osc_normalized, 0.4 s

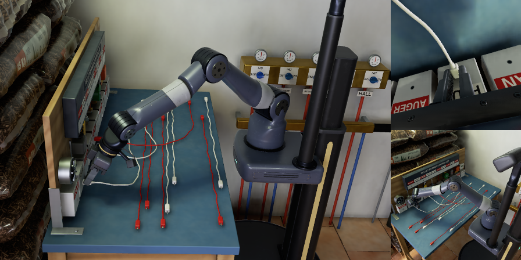R 681 345 63, 50 0 -87, 0 100 0, 13. Base. Camera 449 1558 900, -7 -88 -47, -100 4 6

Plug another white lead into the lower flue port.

[0.030, -0.001, 0.002, 0.006, -0.025, -0.002, 1.00, -0.002, 0.000, 0.001]
